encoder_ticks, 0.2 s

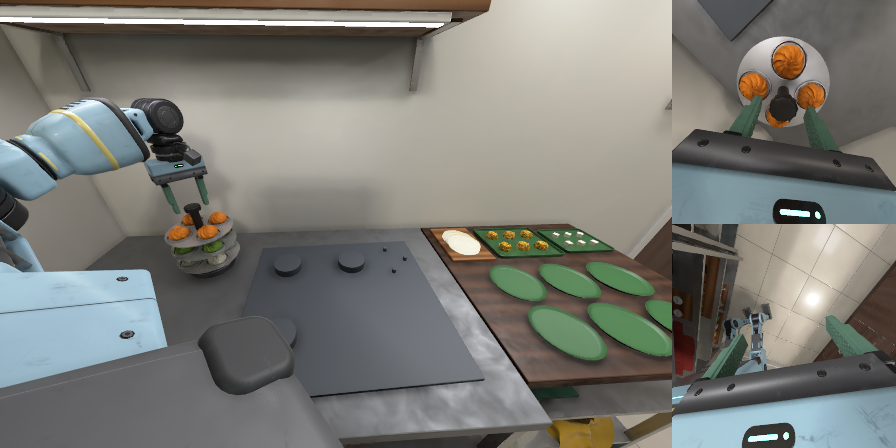R joints 44 124 12 120 -47 96 -149, 314 -386 1153, 0 0 -100, 0 -100 0, 110. L joints 89 113 -51 84 100 -102 -109, 242 716 1049, 0 -1 -100, -100 -10 0, 59. Torso joints 387. Base. Head 49 32. Camera 181 68 1312, 56 64 -52, 75 -66 0
2554,3459,2180,3416,1517,3138,354,110,3060,3336,1462,3005,3191,886,812,59,387,0,0,2048,2603,2407

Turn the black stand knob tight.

2554,3459,2180,3417,1516,3138,354,110,2993,3363,1520,3010,3230,885,814,63,387,0,0,2048,2603,2407
